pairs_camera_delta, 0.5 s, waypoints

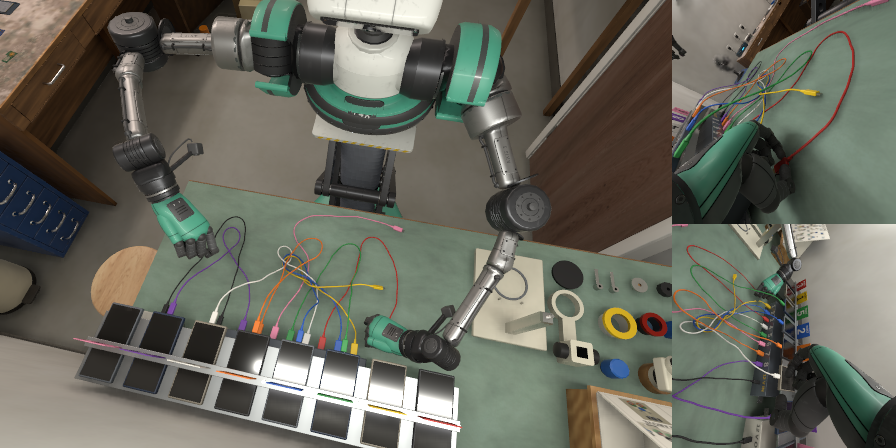R -295 53 720, -22 67 71, 80 54 -26, 15, tips 17 26 106, 18 68 108, 6 43 74, -10 40 66, -22 39 60. L 107 286 867, -13 51 85, 80 56 -22, 1, tips 18 -34 106, 18 -58 108, 7 -44 69, -10 -40 61, -21 -40 56. Base. Camera 909, 0 -42 -91

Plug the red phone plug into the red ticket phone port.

R: position x=+0 y=+0 z=+0 grip=+1 thumb thumb_x=+1 thumb_y=+0 thumb_z=+0 index index_x=+0 index_y=+0 index_z=+0 middle middle_x=+0 middle_y=+0 middle_z=+0 ring ring_x=+0 ring_y=+0 ring_z=-1 little little_x=+1 little_y=+0 little_z=+0 | L: position x=+23 y=-39 z=-64 rotation rx=-0.3 ry=-2.7 rz=-7.0 grip=-1 thumb thumb_x=+1 thumb_y=-5 thumb_z=-2 index index_x=+1 index_y=+5 index_z=-2 middle middle_x=+0 middle_y=+0 middle_z=-5 ring ring_x=+0 ring_y=+0 ring_z=-4 little little_x=+0 little_y=-1 little_z=-3 | base forward=+0 left=+0 turn_left=+0.0
